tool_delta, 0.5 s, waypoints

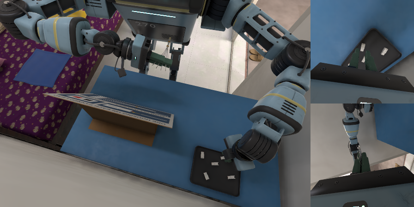R 43 419 351, 95 20 -24, -20 98 6, 1. L 282 653 84, 1 100 -1, 17 -1 -98, 18. Base. Camera 699, 0 90 43, 100 0 0

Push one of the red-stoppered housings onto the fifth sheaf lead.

R500500500500500500499 L487502528500499501500 B500500500
